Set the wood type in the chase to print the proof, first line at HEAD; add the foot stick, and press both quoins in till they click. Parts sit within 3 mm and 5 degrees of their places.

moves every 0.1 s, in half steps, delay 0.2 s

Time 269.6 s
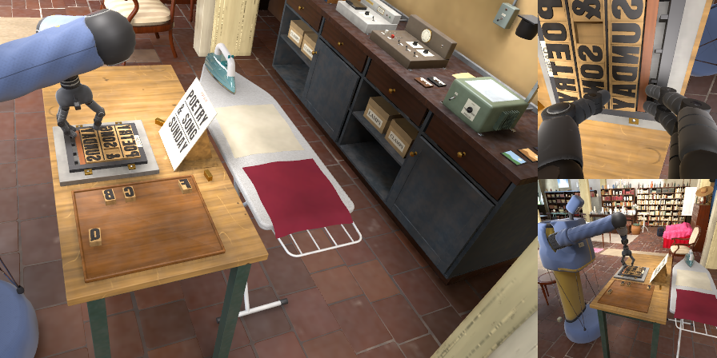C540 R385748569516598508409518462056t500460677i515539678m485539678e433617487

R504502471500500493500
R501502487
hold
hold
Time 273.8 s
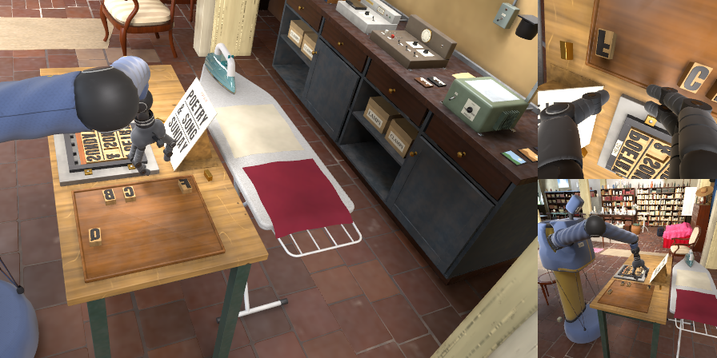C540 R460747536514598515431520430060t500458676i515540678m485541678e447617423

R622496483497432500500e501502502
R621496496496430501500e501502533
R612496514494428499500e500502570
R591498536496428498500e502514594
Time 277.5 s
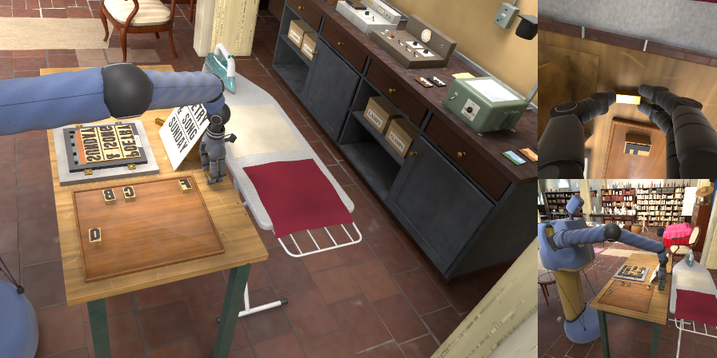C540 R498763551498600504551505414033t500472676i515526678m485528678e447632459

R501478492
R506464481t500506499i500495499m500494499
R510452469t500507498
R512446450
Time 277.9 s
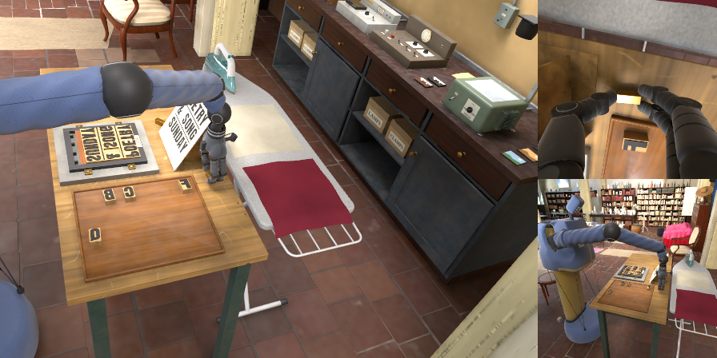C540 R499759548498600504551505414032t500472676i515526678m485528678e447629456

R504448436t500508498i500495499m500493498
R476462431t500509498i500494499m500492498
R442478435m500491497
R408488449
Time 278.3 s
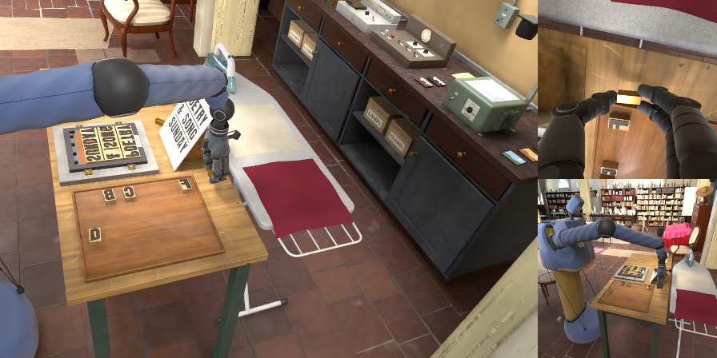C540 R499749536498600504551505414031t500473676i515525678m485528678e448621443

R382494471
R368496490t500509497m500491498
R364498500497500500500e497492482
R363498510499502498500e496488501
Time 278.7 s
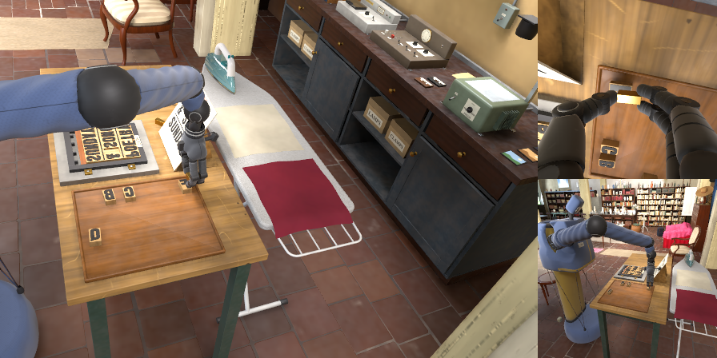C540 R476748528499600505552505414030t500473676i515524678m485528678e447618428

R362498516499502498500
R363498520499504496500
R364498522498504494500
R364498525498504494500e492490559
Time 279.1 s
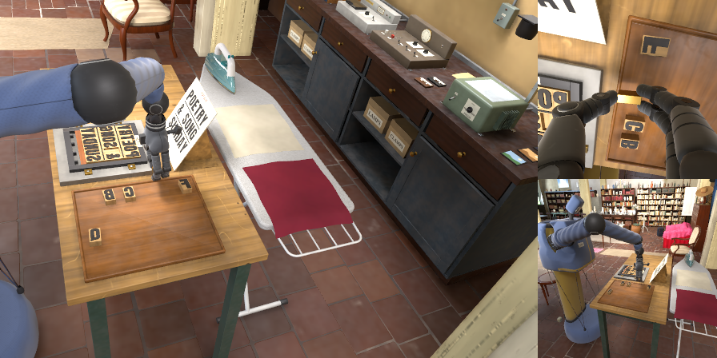C540 R448748531503600504550502413030t500474676i515524678m485529678e446614430

R365498526497504492500e490488570
R364498529499504491500e485490584
R369500529499506491500e482490593
R380498528498506494500e477490597
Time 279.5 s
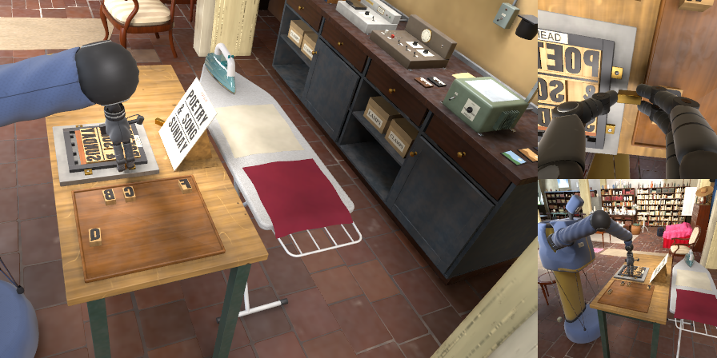C540 R416748538510599503547498412030t500474676i515524678m485529678e444611445

R391500525498504494500e473492597
R407500521497504492500
R419498517497504492500
R435500516498504494500
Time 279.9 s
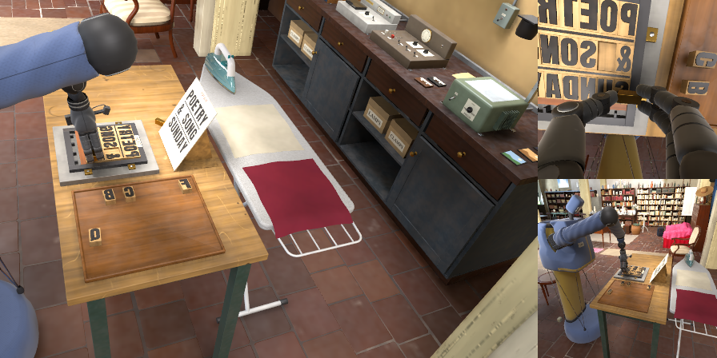C540 R396748543516599501543494410030t500474676i515523678m485529678e438608467

R450504513499504496500
R467506509
R479506505
R490502502
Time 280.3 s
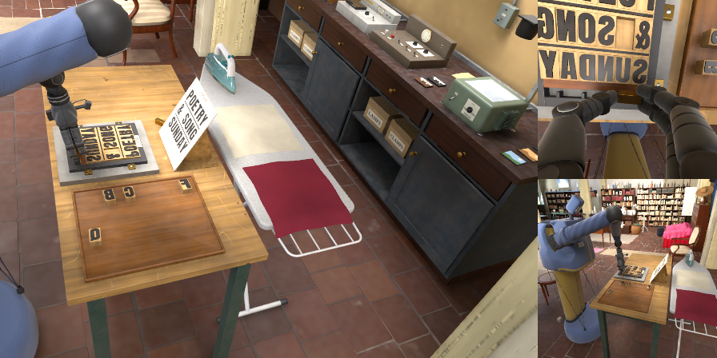C540 R385749546519598500541492409030t500474676i515523678m485529678e433608480

R494500502
hold
hold
R495500503501502494500
R493502507500504490500
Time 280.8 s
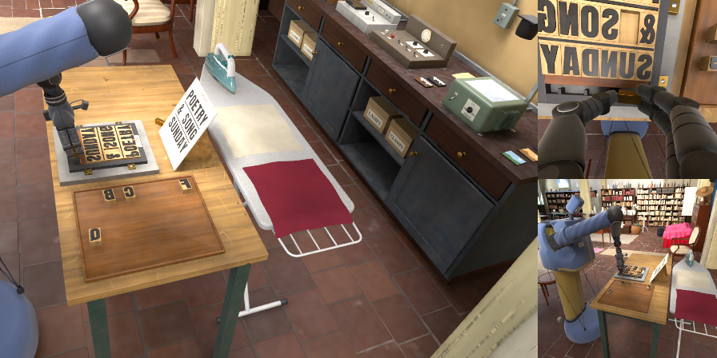C540 R385750546519598500541492409030t500474676i515523678m485529678e432609481

R493506507
R495510503
R497514500501500494500
R496512501503500493500t500508498i500497499m500490497
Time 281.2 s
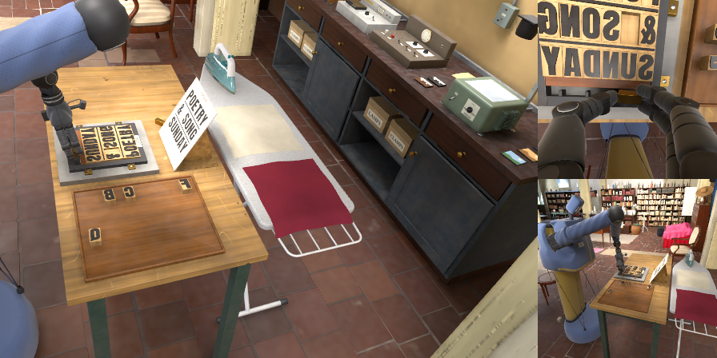C540 R384751547523597500539490408030t500474676i515523678m485529678e430609486

R492506506504500495500
R492502506506500501500
R494500502512500506500
R498500497515500511500e537514438
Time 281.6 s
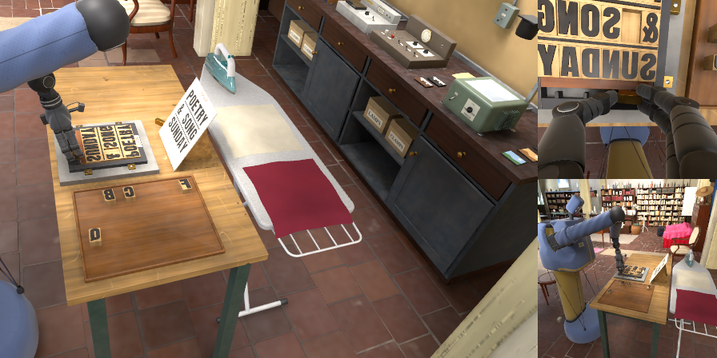C540 R383753547526596502539491408030t500474676i515523678m485529678e430610488

R499500496509500513500
R499502498503500515500
R502504503496500522500
R505504504492500527500
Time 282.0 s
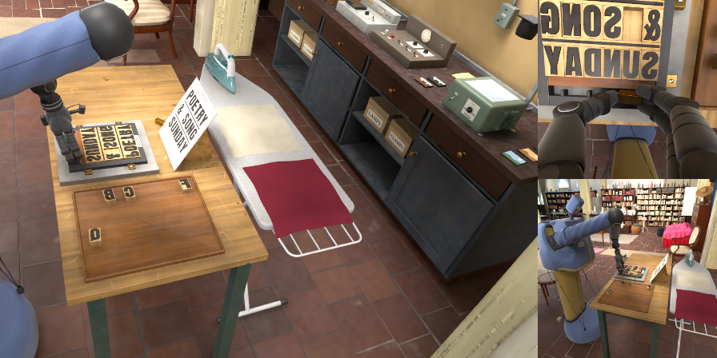C540 R384753547518598508539501408029t500474676i515523677m485529677e435612478

R508504504493500525500
R507504503495500518500
R502504503497500510500
hold
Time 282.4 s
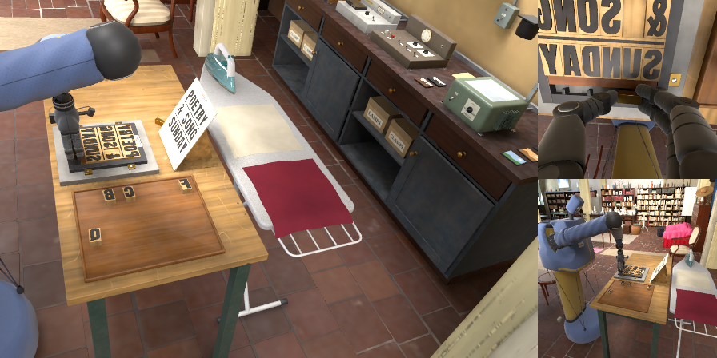C540 R385754547501600503539503408029t500474676i515523677m485529677e441618468

hold
R498502501
hold
R498494501
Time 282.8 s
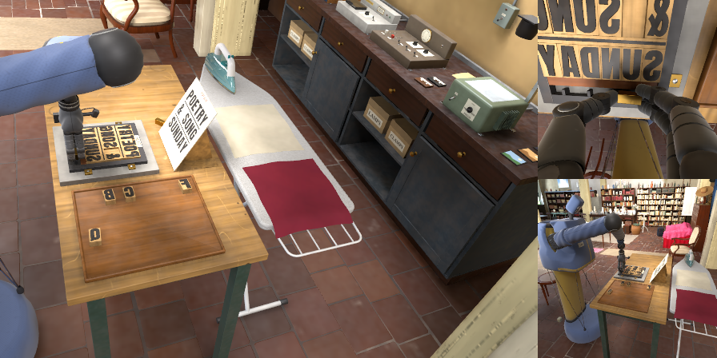C540 R385754547499600502539502408029t500474676i515523677m485529677e441618467

R498486501
R498480501t500506498i500499500m500490498
R497478500
R497484500
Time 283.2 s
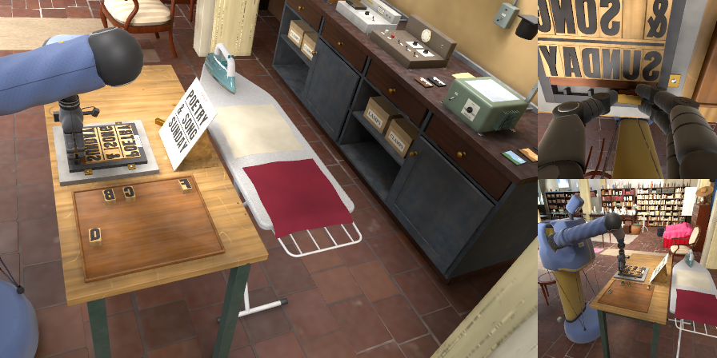C540 R385751547499600503539503408029t500474676i515523677m485529678e441617466

hold
hold
hold
R497494500
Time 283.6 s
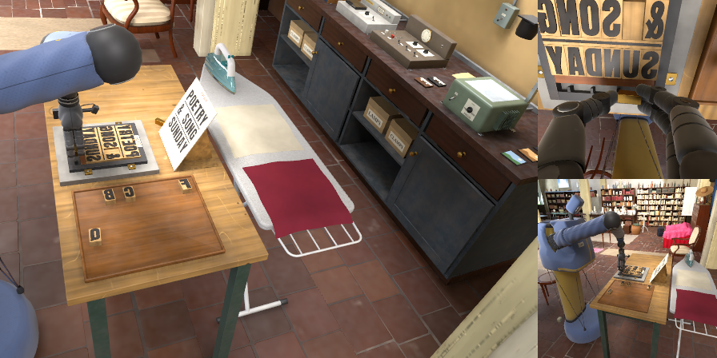C540 R385750547499600503539503408029t500474676i515523678m485529678e441616466

R500492493
R514490471
R530492442e516492428
R547494411e522494392
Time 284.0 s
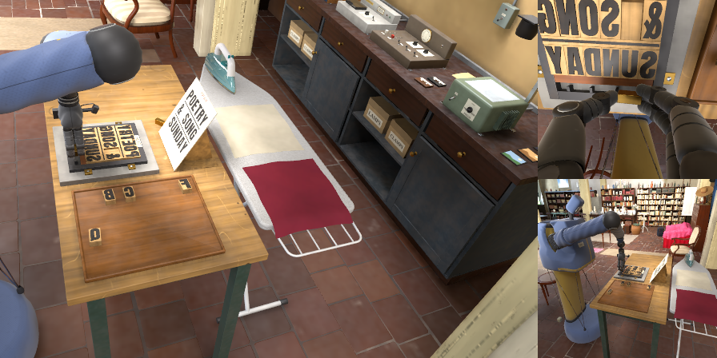C540 R386749545500600503539503408029t500474676i515523678m485529678e442615462

R558496391t500508497i500498499m500489497e524500366
R563500380498500501500e520504354
R559504385e513510359
R548516408e508520389
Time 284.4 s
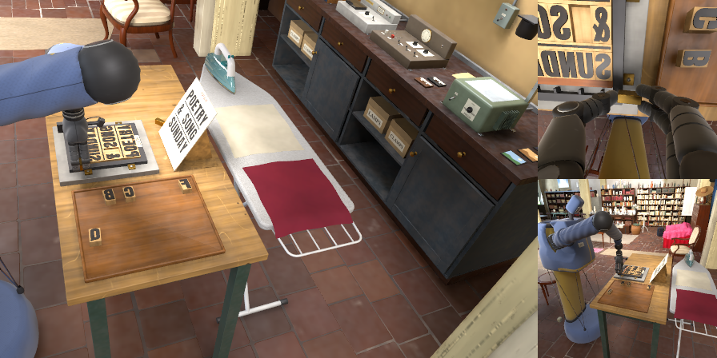C540 R400749519499600503539503408029t500474676i515523677m485529678e446614436

R533530435e508528424
R517540469e510534469
R505544489e510536498
R498536501
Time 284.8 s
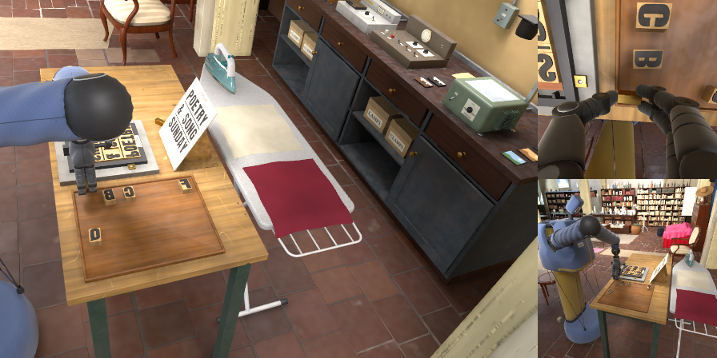C540 R406755507499600503539503408029t500474676i515523677m485529678e447619419

R497524502
hold
hold
R497504500
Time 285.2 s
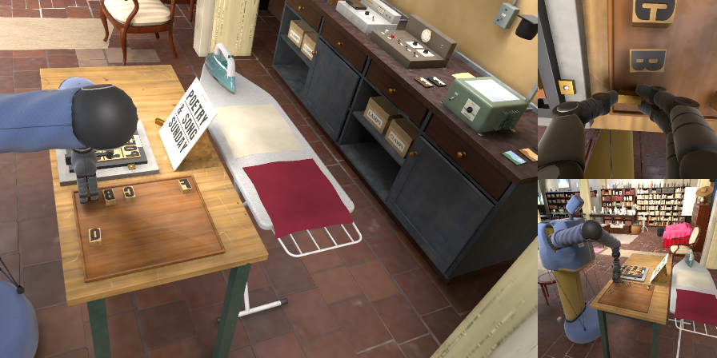C540 R406760507499600503539503408029t500474675i515523677m485529678e449623420

hold
R498498501500500500500
hold
hold
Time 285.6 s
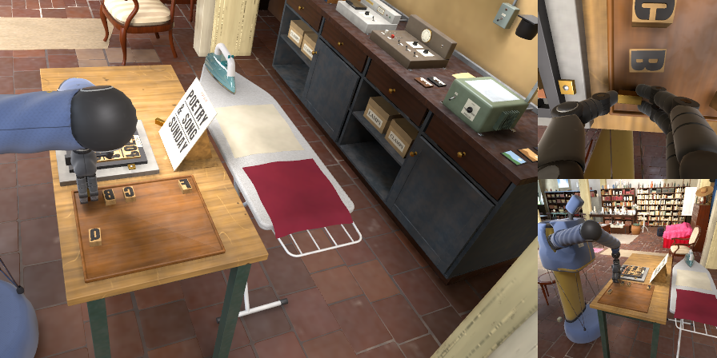C540 R406760507499600503539503408029t500474675i515523677m485529678e449623419

hold
R497498502500500500500
hold
hold
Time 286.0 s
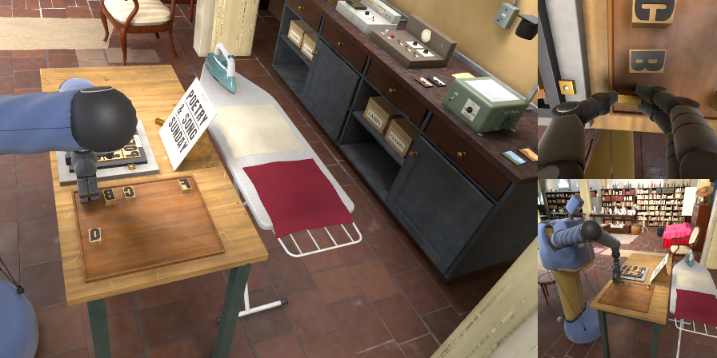C540 R406760507499600503539504408029t500474676i515523677m485529678e449623419

hold
Rt500507499i500499500
Rt500503500m500495499
R497498500t500499500i500501500m500501500
Rt500498500i500502500m500502500
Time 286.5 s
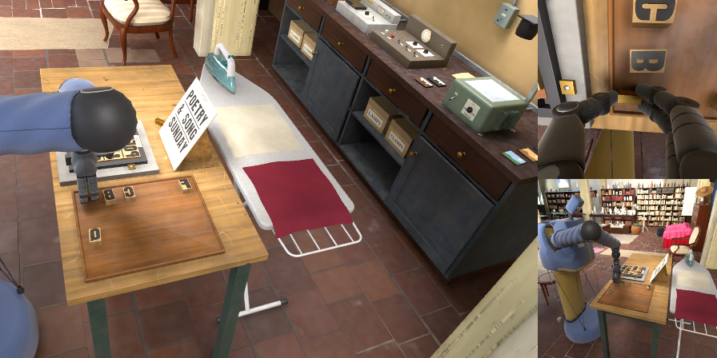C540 R406760507499600503539504408029t500474676i515523677m485529678e449623419

Rt500497500i500503500m500503500
Rt500496500i500504500m500503500
Rt500490500i500512500m500508500
Rt500488500i500512500
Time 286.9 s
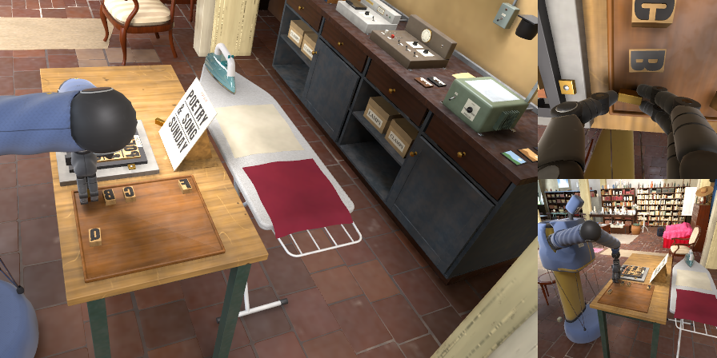C540 R406760507499600503539504408037t500470676i515527677m485533678e449623418

Rm500503500
Rt500496501
Rt500500501
R498494501
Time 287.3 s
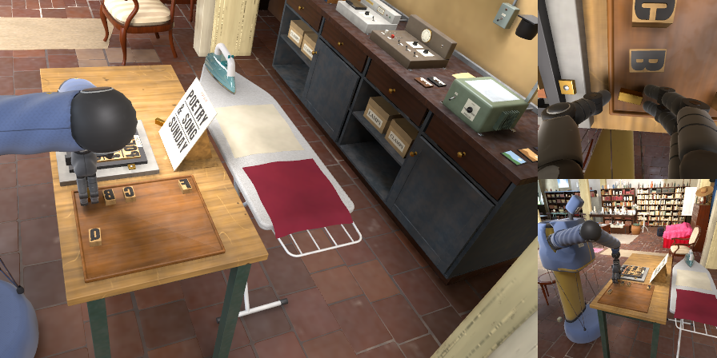C540 R406760507499600503539504408055t500460676i515537678m485538678e449623419

R497488500497500500500t500501500
R496476498496500498500
R497466500i500500501
R497466500499500498500
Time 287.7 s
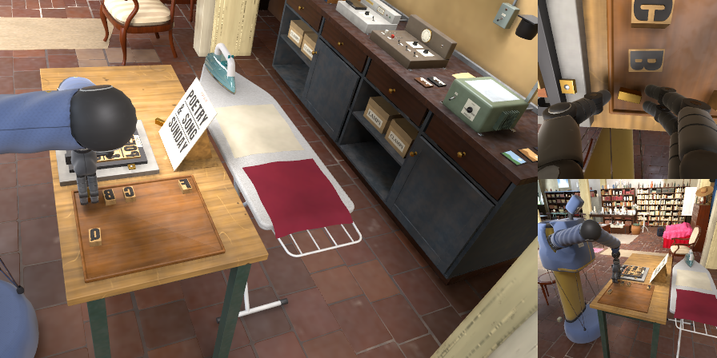C540 R406757507499600502539502408054t500461677i515538678m485538678e448621419

R498474497496498498500
R496486498
hold
hold
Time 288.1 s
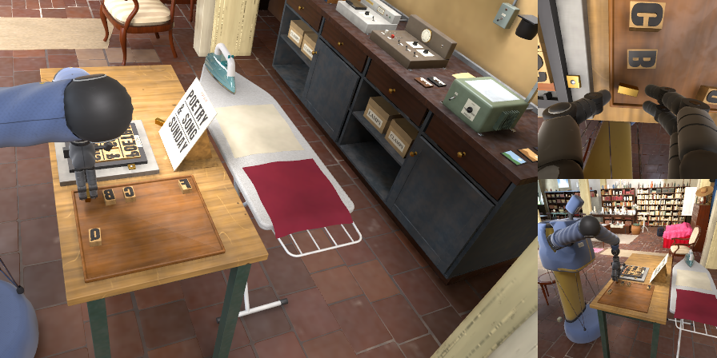C540 R406753506500600500539500408054t500461677i515538678m485538678e447617419

hold
R498496501500502500500t500501500i500498500m500499500
R498496501500512500500t500503499i500498499m500498499
R498498501500522500500t500506499i500495499m500496499
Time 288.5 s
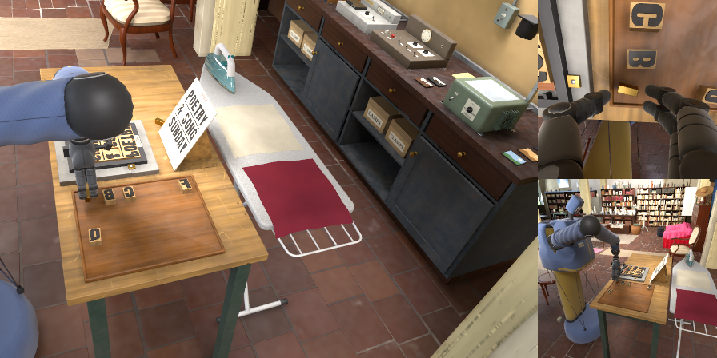C540 R406753506500600500539500408054t500461677i515538678m485538678e447617420

R497498500500526500500t500502500i500498500m500498500e499502496
R497500500500526500500t500499500i500500501
R498508501500516500500i500501500
R498518501i500501500
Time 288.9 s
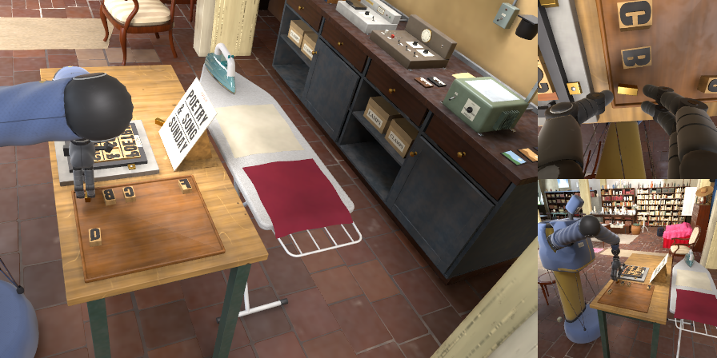C540 R406753506500600500520500402049t500464676i515535678m485535678e447617419

R498526501
R497530502
R497524502
R498516501
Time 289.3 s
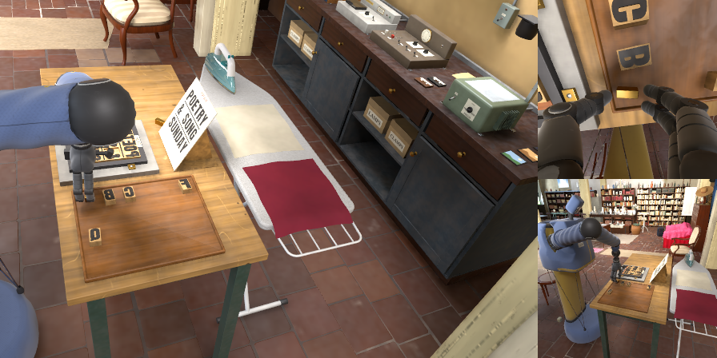C540 R406758506500600500520500402050t500463676i515535678m485535678e448622421

hold
R497500500
Rt500500501
hold
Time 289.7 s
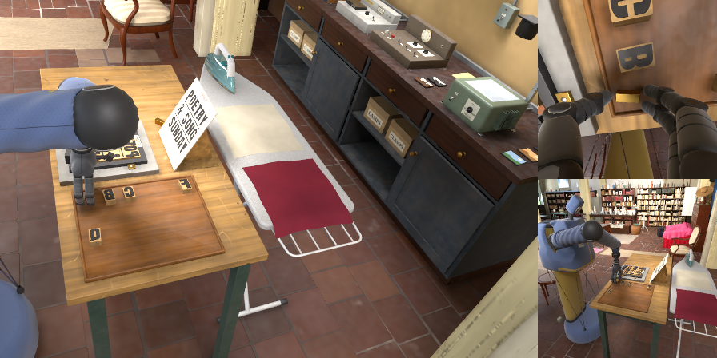C540 R406760506500600500520500402050t500463676i515535678m485535678e449624421

Rt500499501i500496500m500496500
Rt500499500i500488500m500488500
Ri500488500m500488500
Rt500502500i500500499m500501500
Rt500508499i500500499m500500499
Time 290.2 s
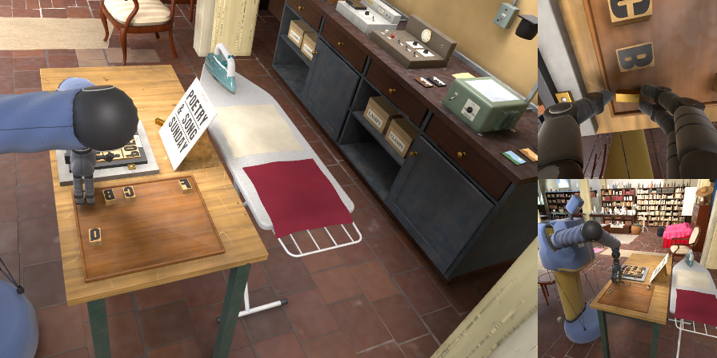C540 R406760506500600501520501402040t500462676i515525678m485525678e449624421

Rt500512498i500498498m500498498
Rt500514497i500494498m500494498
Ri500495499m500495499
Ri500495499m500496499
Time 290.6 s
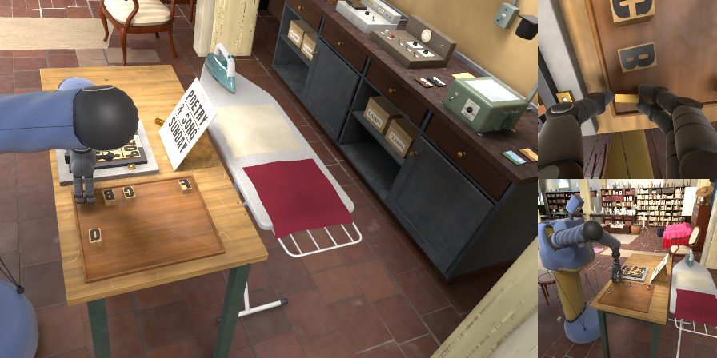C540 R406760506500600501520501402034t500469676i515526677m485525677e449624421

hold
R497496500t500509498
R497490500m500497500
R498480501i500495499
R495464506499500498500i500494499m500496499e491472501
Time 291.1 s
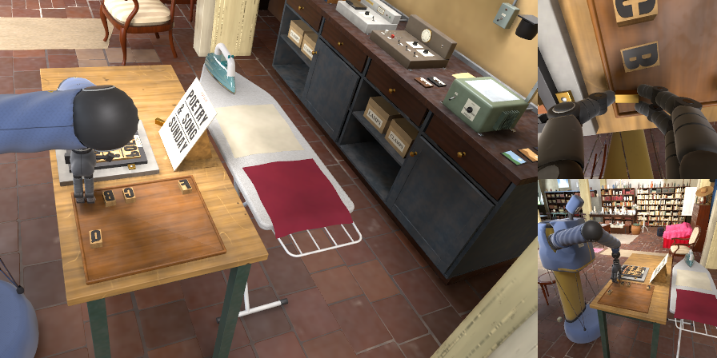C540 R406760506500600500520500402032t500470676i515525677m485524676e449623421

R487454516498498497500i500492498m500495499e490464514
R472452544498492494500e485460559
R456460573496488491500e486466605
R445474589495486486500e486486634
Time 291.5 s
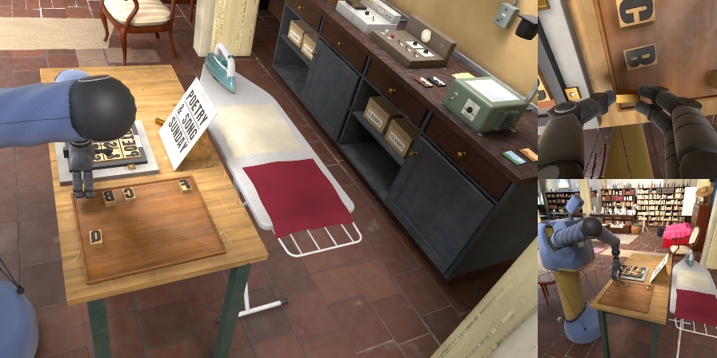C540 R405753508502600500521500402031t500471676i515526677m485524677e447616427

R443488593495486486500e481494640
R443496593498486487500e469492644
R440500596500484486500e457490647
R444502588498486487500e449486636
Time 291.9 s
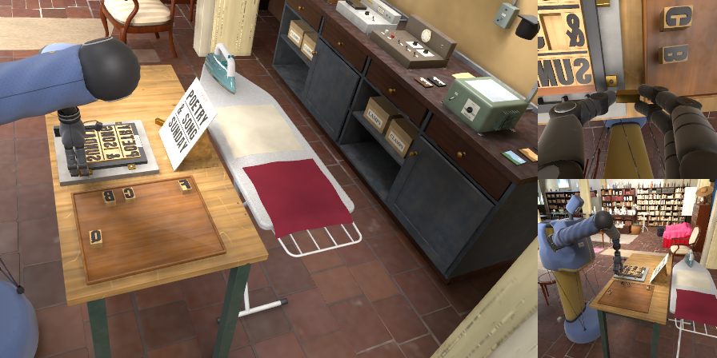C540 R395748528511599497531494405031t500471676i515526677m485523677e441612458

R457504567499490491500e450482603
R473504541501494494500e468486559
R489502515
R497498502502498499500
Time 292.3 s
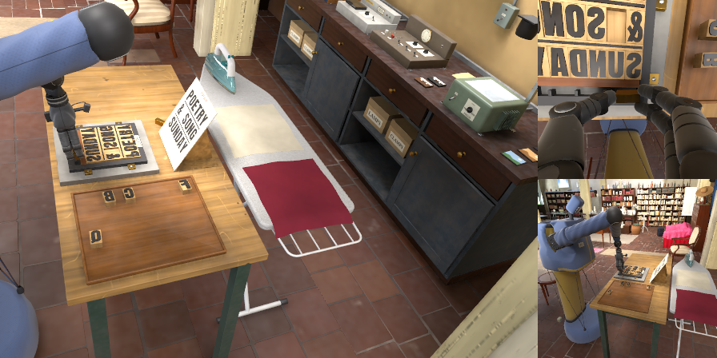C540 R385749544519598497539490408031t500471676i515526677m485523677e432608482

hold
hold
R496506501500500497500
R494514502501500492500
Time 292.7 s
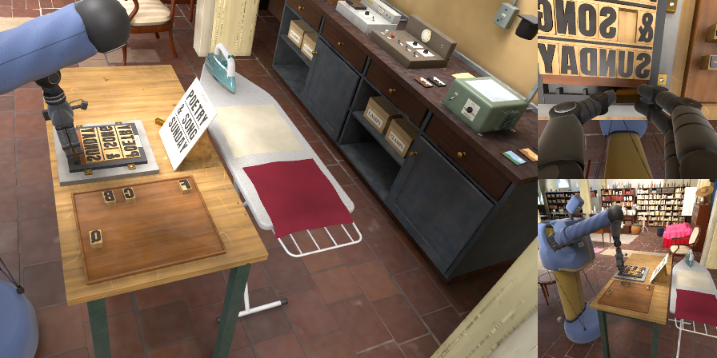C540 R384749545520598498540490409031t500471676i515526677m485523677e431608483

R494516502502500489500
R492514503501498492500
R492508506502498496500
R492502506506500501500
